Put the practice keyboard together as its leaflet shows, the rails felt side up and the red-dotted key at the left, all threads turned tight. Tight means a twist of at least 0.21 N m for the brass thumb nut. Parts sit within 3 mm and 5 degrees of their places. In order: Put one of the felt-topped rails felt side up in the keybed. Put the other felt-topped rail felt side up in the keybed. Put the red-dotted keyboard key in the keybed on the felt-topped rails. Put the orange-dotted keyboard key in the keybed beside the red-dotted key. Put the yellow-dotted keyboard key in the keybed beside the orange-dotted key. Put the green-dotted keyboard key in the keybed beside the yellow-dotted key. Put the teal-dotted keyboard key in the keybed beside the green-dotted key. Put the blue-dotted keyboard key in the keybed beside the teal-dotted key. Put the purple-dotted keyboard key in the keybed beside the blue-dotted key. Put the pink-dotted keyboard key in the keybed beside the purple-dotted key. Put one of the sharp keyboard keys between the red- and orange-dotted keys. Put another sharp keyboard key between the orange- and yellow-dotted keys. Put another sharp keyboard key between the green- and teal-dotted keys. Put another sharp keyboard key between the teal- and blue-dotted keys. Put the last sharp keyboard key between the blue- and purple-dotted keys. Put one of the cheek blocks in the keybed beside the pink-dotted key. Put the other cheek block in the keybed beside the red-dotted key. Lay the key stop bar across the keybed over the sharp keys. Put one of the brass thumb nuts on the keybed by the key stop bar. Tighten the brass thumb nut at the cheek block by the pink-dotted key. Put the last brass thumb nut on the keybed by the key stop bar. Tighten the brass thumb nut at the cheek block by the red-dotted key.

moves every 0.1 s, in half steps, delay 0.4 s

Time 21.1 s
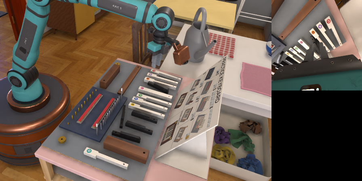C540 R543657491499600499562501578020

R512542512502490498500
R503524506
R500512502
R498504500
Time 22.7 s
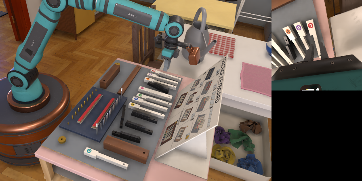C540 R553669500500600500544500590020

R496540501
R498546498
R498540498
R498530498
R498516498
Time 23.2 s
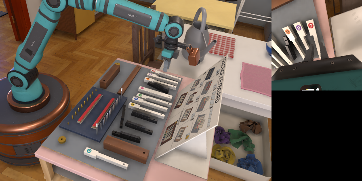C540 R553672500500600500544500590020

hold
hold
hold
R498496500500500500480
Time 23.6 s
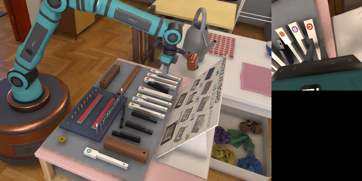C540 R553679500500600500544500590020

hold
hold
hold
hold
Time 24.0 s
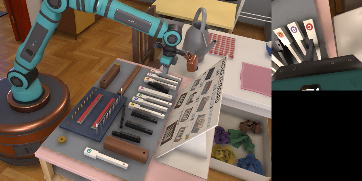C540 R553679500500600500544500590012

R496482499
R493464497
R482430491
R468402479
R443382460500498500500
R420378444
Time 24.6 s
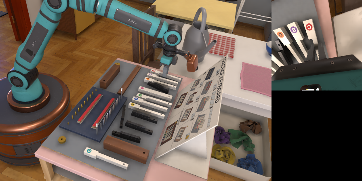C540 R553678500500600500544500590011

R393404424500496500500
R372434411500496500500
R359464401500496500500
R352478398500496500500
